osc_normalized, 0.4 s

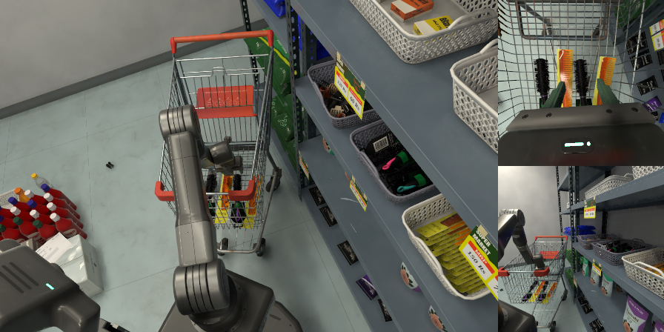R 612 276 617, 24 11 -97, 45 -89 1, 61. Camera -97 -344 1920, 47 35 -81, 42 -89 -14

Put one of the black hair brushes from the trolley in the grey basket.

[-0.014, -0.009, -0.260, -0.002, 0.015, 0.000, -0.11]
